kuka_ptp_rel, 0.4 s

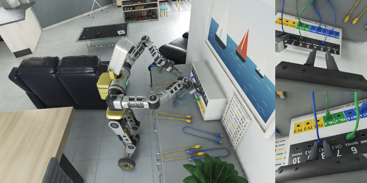R joints 92 5 -84 55 58 -63 46, 684 2 1117, 68 11 -72, -16 99 0, 15. L joints 131 43 -116 118 67 -73 88, 513 185 1201, 75 13 -64, -17 99 0, 30. Torso joints 473. Base. Camera 452 -1068 2114, -18 72 -67, 98 15 -10

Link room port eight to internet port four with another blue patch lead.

R: PTP_REL {A1 1.23, A2 2.41, A3 -2.28, A4 5.26, A5 0.69, A6 -0.72, A7 3.46}
R: GRIP(0.0)
L: PTP_REL {A1 0.42, A2 0.19, A3 0.16, A4 0.46, A5 0.21, A6 -0.34, A7 0.06}
SET_torso({t1 -1.0})
SET_base({forward 0.3, left 0.1, turn_left 0.04})
